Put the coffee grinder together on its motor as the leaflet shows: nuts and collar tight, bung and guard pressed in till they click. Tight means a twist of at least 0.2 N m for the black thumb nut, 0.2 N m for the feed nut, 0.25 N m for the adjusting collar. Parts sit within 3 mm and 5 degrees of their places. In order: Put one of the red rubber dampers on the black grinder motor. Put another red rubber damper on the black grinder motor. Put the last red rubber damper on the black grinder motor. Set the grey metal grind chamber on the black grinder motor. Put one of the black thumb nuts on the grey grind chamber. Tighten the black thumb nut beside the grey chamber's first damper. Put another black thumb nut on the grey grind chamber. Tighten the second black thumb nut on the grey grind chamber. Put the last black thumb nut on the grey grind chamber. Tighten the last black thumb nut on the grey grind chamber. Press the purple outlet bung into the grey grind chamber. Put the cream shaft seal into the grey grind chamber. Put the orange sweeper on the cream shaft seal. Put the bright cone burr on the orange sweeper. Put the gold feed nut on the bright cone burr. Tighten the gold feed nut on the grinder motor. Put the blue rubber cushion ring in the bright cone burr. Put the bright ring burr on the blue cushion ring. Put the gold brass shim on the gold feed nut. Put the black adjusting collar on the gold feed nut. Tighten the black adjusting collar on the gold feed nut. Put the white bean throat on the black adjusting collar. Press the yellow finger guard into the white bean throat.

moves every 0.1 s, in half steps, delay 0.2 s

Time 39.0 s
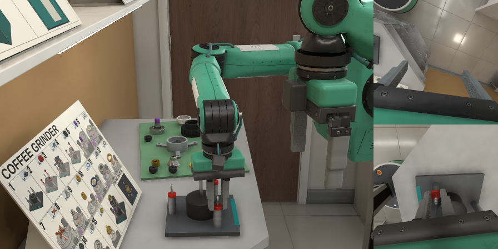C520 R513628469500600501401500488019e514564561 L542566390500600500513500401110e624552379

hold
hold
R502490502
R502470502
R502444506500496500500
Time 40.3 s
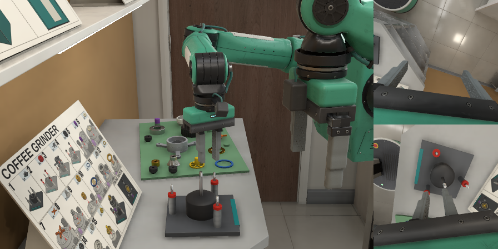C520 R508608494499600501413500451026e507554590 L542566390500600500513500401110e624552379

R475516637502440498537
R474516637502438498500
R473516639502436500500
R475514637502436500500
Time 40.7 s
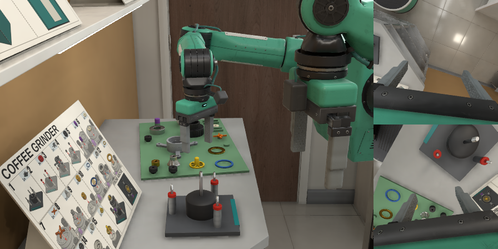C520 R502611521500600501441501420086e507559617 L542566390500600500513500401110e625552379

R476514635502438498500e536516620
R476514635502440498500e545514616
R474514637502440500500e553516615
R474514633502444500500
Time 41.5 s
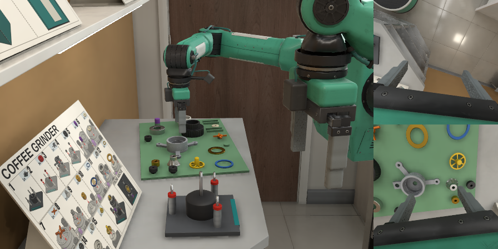C520 R491617576500600501522501402086e527567664 L542566390500600500513500401110e625552379

R497546530500462500500
R499532512500472500500
R502514504500486500500
R502504502
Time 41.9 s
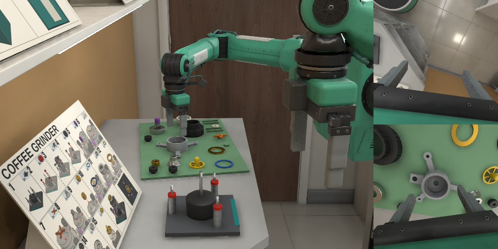C520 R489627587500600501550501413086e532571669 L542566390500600500513500401110e625552379

hold
hold
R502510498
R502522496
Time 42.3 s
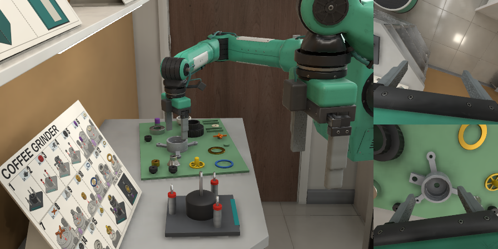C520 R489629588500600501553501415086e532572669 L542566390500600500513500401110e625552379

R504530498
R502530500e496506496
R502526502
R502516502
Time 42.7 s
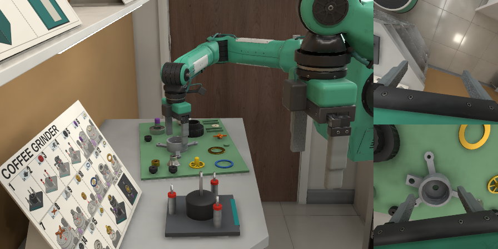C520 R489634587500600501553501415086e531573669 L542566390500600500513500401110e624552379

R502506502
hold
hold
R502500502500498500476
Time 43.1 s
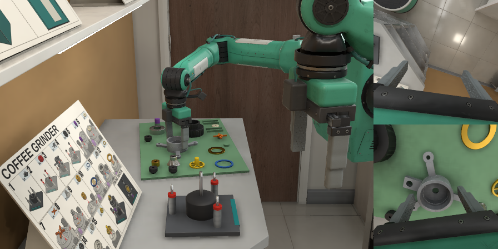C520 R489637587500600501553501415086e531574668 L542566390500600500513500401110e624552379

hold
hold
hold
R502494500500502500500
R502476500500512500492
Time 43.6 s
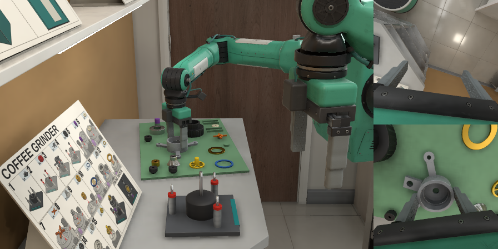C520 R489637587500600501554501416069e531574668 L542566390500600500513500401110e624552379

R502450494500524502500
R507420472500532502500
R511400444500538502500
R514412409500542500500
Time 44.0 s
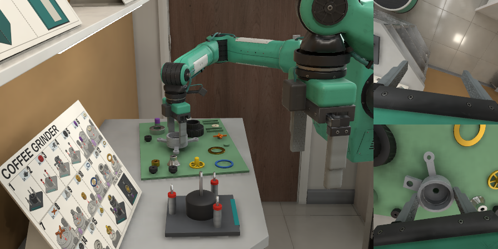C520 R490628585500600502541501409069e530571667 L542566390500600500513500401110e624552379

R519438385498546500500e438466411
R522458369498550500500e435466393
R522468367498552502500
R522474367498552502500
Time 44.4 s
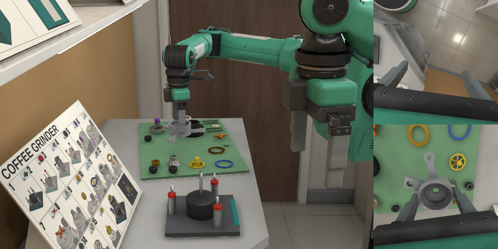C520 R493614562500600502509502400069e518563650 L541566390500600500513500401110e624552379

R522470365498554502500
R522470367498556500500
R522472367498556500500e474472373
R522472367498554502500
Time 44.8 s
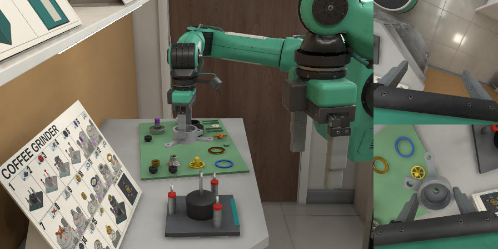C520 R497609534500600502470502405069e509559625 L542566390500600500513500401110e624552379

R522472367498554502500
R522472369498552502500
R520474373498548502500
R519484387498544502500
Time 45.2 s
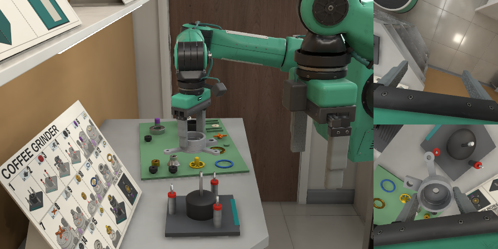C520 R501604506500600502436502423069e507553597 L542566390500600500513500401110e624552379

R516498407498540500500
R509512442498536500500
R503520474500530502500
R500514494
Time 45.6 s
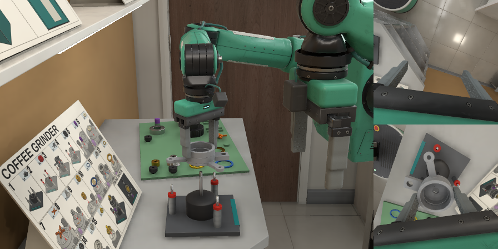C520 R505603486501600502417501445069e510552578 L542566390500600500513500401110e624552379

R502502500498506500500
hold
hold
R500498504
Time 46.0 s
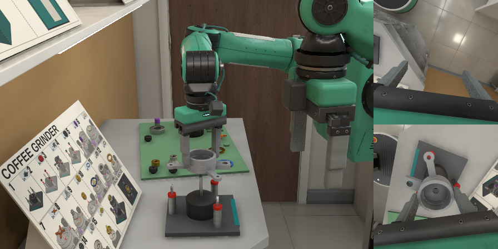C520 R505605484500600501412501452069e510553576 L542566390500600500513500401110e624552379

R500500502500498500500
R500502502
R502506502
R502508502
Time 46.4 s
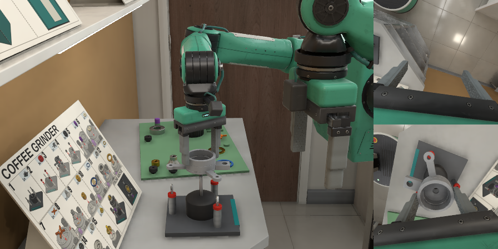C520 R504606484500600501413501451069e510553576 L542566390500600500513500401110e624552379

R502508502
R502508502
R504508502
R504508502
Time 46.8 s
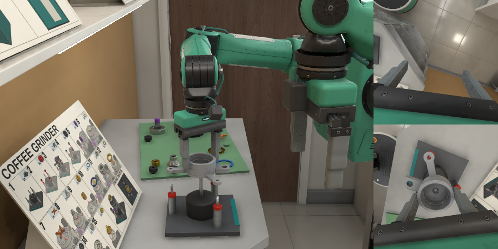C520 R504608484500600501413501451069e510555576 L542566390500600500513500401110e624552379

R502508502
R502508504
R502508504
R502508502
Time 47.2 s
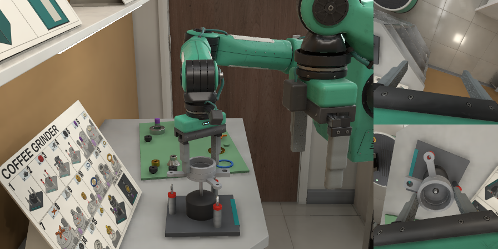C520 R504611484500600501413501451069e510556576 L542566390500600500513500401110e624552379

R504508502
R504508502
R502508502
R502506502
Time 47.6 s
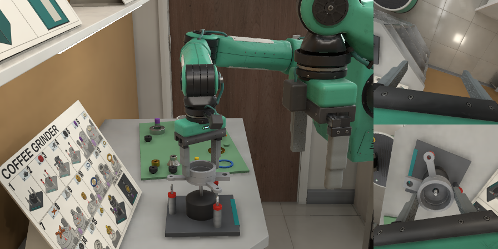C520 R505613484500600501413501451069e509557576 L542566390500600500513500401110e624552379

R502506502
R502508502
R502510502
R502508502
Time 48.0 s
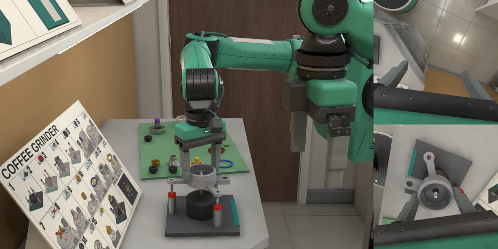C520 R504616484500600501413501451069e509558576 L542566390500600500513500401110e624552379

R502508502
R502508502
R502508502
R502508502
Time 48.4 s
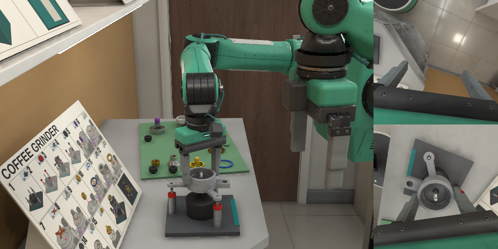C520 R504618484500600501413501451069e509560576 L542566390500600500513500401110e624552379

R504508502
R504508502
R502508502
R502508502
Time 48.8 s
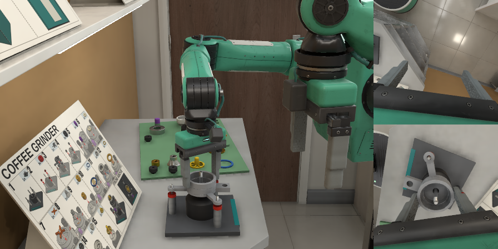C520 R505620484500600501413501451069e509561576 L542566390500600500513500401110e624552379

hold
hold
hold
R502500502500500502514
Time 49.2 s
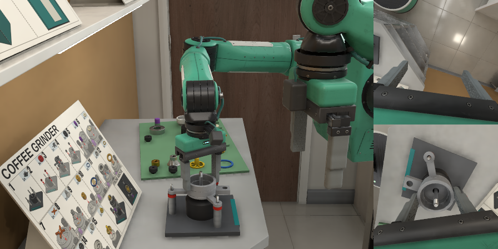C520 R505622484500600501413501451069e509562576 L542566390500600500513500401110e624552379

R502500502500500502509
hold
hold
R502486502
R502466502
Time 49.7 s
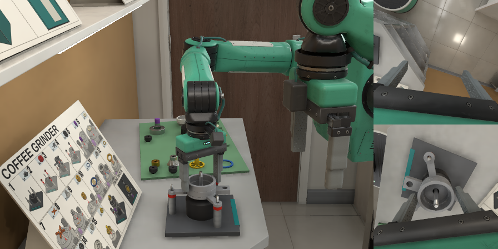C520 R505622484500600501413500451078e509562576 L542566390500600500513500401110e624552379

R495442514500490500500
R484424535500472500500
R467440565500454498500
R452484594500440498500
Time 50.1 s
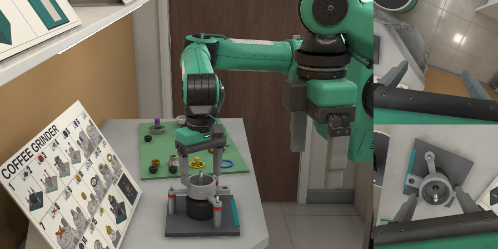C520 R504614486500600501416500446078e509556579 L542566390500600500513500401110e624552379

R441522611500430500500
R436538617502424500500
R438538615502422500463
R441540613502418500500
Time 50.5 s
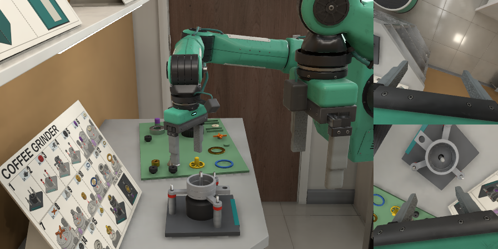C520 R493612505499600501447500415078e506559599 L541566390500600500513500401110e624552379

R441540613502416500500
R441542611502418500500
R447544600502422500500
R456550582502426500500
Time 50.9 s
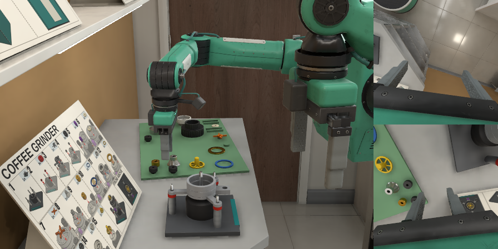C520 R480621528499600501503501400041e507566619 L542566390500600500513500401110e625552379

R471548553502436498500
R487540529502444500500
R497524512500460500500
R502510504
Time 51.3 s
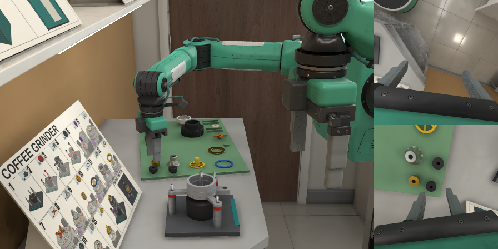C520 R472631543500600501551501414041e509571627 L542566390500600500513500401110e625552379

R502502502500496500500
hold
hold
R502506504
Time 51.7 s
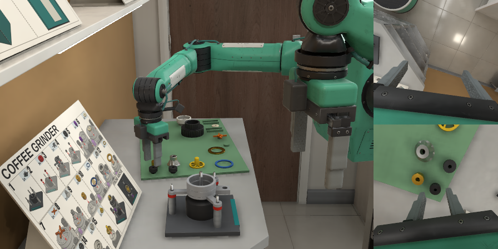C520 R472633543500600501561501421041e509572628 L542566390500600500513500401110e625552379

R502516504
R502522504
R502520502
R502516502
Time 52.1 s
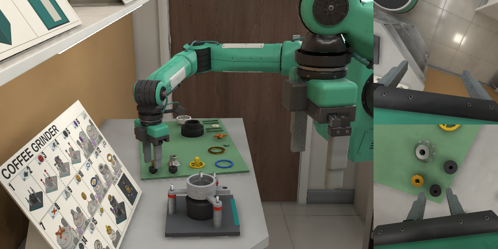C520 R472636544500600501561501421041e509574628 L542566390500600500513500401110e625552379

R504512502
R502506502
hold
R502498502
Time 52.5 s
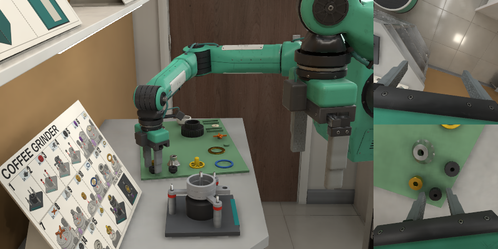C520 R472639544500600501561501421041e509575628 L542566390500600500513500401110e625552379

hold
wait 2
R502498502500500500477
hold
hold
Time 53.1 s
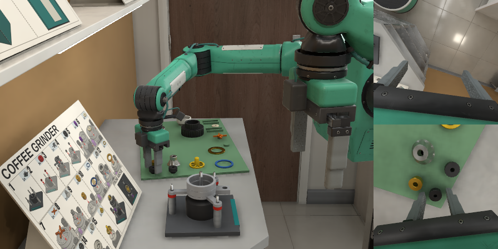C520 R472639544500600501561501421038e509575628 L542566390500600500513500401110e625552379

hold
R502488502500498500500
R502468502500494500500
R506440492500490500500e496468494
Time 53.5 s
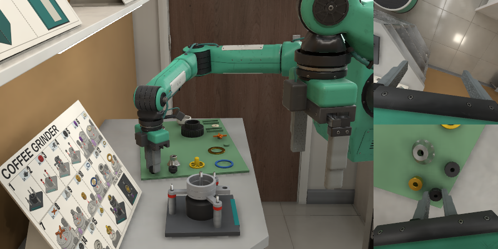C520 R472639544500600501562501421024e509575628 L542566390500600500513500401110e625552379

R515414479500488500500e495452480
R528406455500486500500
R541416432500486500500
R552432410500484500500
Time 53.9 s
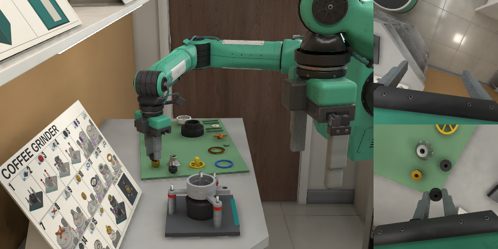C520 R475624539500600501568501427024e508566625 L542566390500600500513500401110e625552379

R559452399500482500500
R561466393500482500500
R561470395498482500500
R563470393498482500500
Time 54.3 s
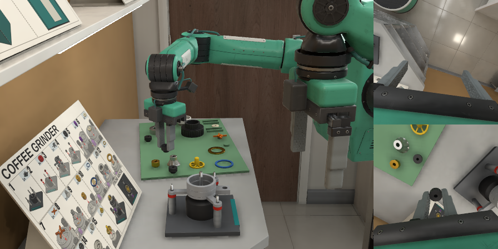C520 R486613518500600502576502436024e506561608 L542566390500600500513500401110e625552379

R563470393500482500500
R563470391500480500500
R563470393498480500500
R561476395498482500500
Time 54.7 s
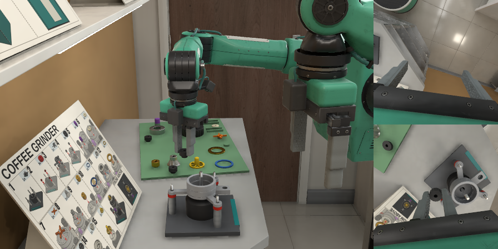C520 R498607495500600502585501447024e507557587 L542566390500600500513500401110e624552379

R561484397500484500500
R554506410500484500500
R539534438498484500500
R522548467498486500500
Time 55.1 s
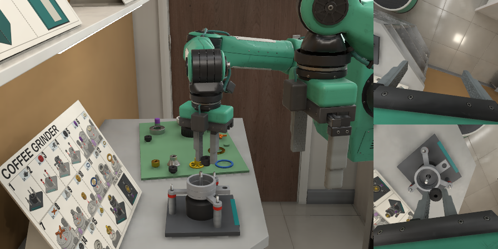C520 R510604474500600502591501457024e513556565 L542566390500600500513500401110e624552379

R509542488498490500500
R504524498498492500500
R502508502
hold
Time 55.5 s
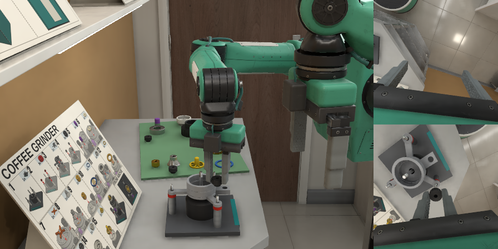C520 R513613469500600501594500465024e514561561 L541566390500600500513500401110e624552379

R502498502
hold
R502500502
R502504502
R504508502
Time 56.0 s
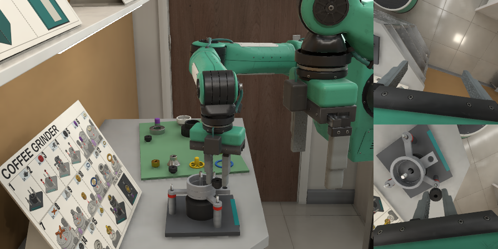C520 R513613469500600501594500466024e514561561 L542566390500600500513500401110e624552379

R504508502
R502508502
R502508504
R502510504
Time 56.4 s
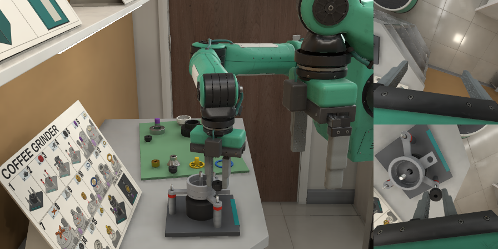C520 R513615469500600501594500466024e514562561 L542566390500600500513500401110e624552379

R502510502
R500508502
R502508502
R502508502
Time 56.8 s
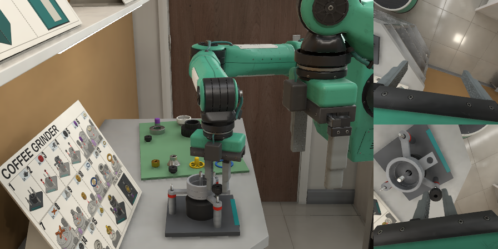C520 R513617469500600501594500466024e514563561 L542566390500600500513500401110e624552379

R502508502
R502508502
R502510502
R502510502
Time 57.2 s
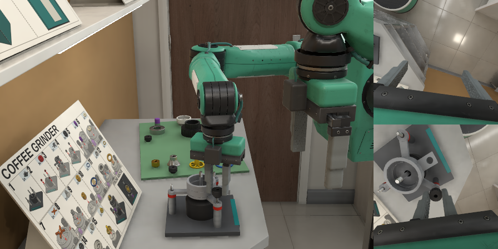C520 R513619469500600501594500466024e514564561 L542566390500600500513500401110e624552379

R502510502
R502506502
R502504502
hold
